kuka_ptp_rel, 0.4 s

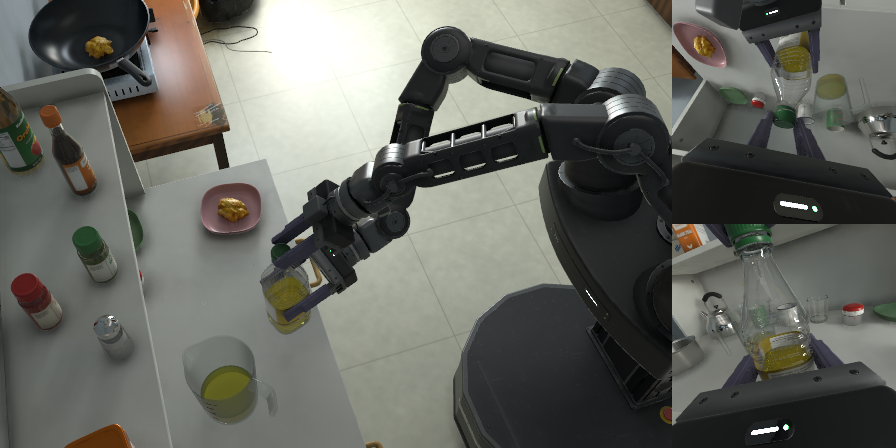R joints 47 72 42 104 -31 -43 130, 716 -139 854, 95 28 -17, 28 -96 1, 72. L joints -63 63 -47 76 8 22 24, 697 -143 1002, 71 -12 -69, 16 99 0, 35. Torso joints 548. Camera 801 536 2048, -16 -55 -82, -95 31 -1

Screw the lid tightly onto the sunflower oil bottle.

R: PTP_REL {A1 0.06, A2 -0.01, A3 0.03, A4 -0.04, A5 -0.07, A6 0.09, A7 0.08}
R: GRIP(67.0)
L: PTP_REL {A1 31.88, A2 -13.09, A3 38.50, A4 1.79, A5 -5.35, A6 -2.78, A7 -42.47}
L: GRIP(0.0)
